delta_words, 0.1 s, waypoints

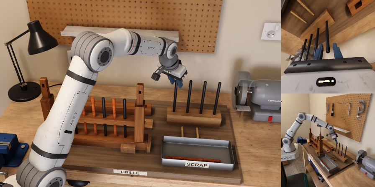R 161 768 1155, 28 91 32, -76 0 65, 30. Camera 1001, 1 58 81, 100 -1 0

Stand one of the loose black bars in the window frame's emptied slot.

R right 0 cw 1 close 30
